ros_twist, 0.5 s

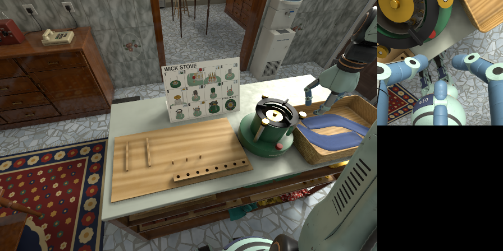R 369 -328 1133, 0 0 -100, -90 -43 0, 34, tips 0 -25 146, 21 13 147, -21 13 146. Base. Head -12 50. Camera 46 195 1534, 63 -14 -77, -21 -98 0

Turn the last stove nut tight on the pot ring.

twist: {linear: {x: -0.013, y: 0.012, z: 0.013}, angular: {x: 0.00, y: 0.00, z: 0.00}}
gripper: {position: 0.034}
thumb: {thumb_x: 0.000, thumb_y: 0.000, thumb_z: 0.000}
index: {index_x: 0.000, index_y: 0.000, index_z: 0.000}
middle: {middle_x: 0.000, middle_y: 0.000, middle_z: 0.000}
cmd_vel: {linear: {x: 0.000, y: 0.000}, angular: {z: 0.000}}
head: {pan: 0.00, tilt: 0.00}
